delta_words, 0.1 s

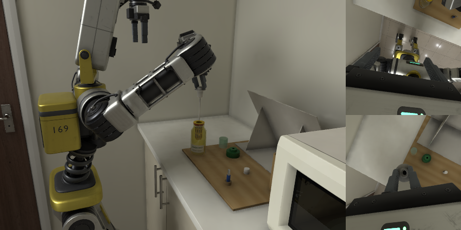R 115 204 1075, 28 87 41, 83 0 -56, 24. L -130 23 1080, 0 100 0, 41 0 -91, 110. Base. Camera 1428, 0 30 96, 100 -1 0

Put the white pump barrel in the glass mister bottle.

R down 12 away 2 tipaway 0 close 6 L right 0
